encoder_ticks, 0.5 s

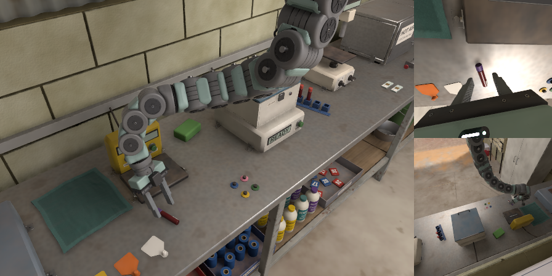R joints -1 7 26 15 66 -34 54, 487 -159 42, -10 38 -92, -97 -25 0, 52. Torso joints 541. Base. Camera 781 421 855, -49 -60 -64, -77 64 0
2035,2123,2340,2215,2798,1658,2667,52,541,0,0,2048

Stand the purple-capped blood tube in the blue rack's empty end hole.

2022,2124,2333,2207,2779,1664,2643,52,541,0,0,2048
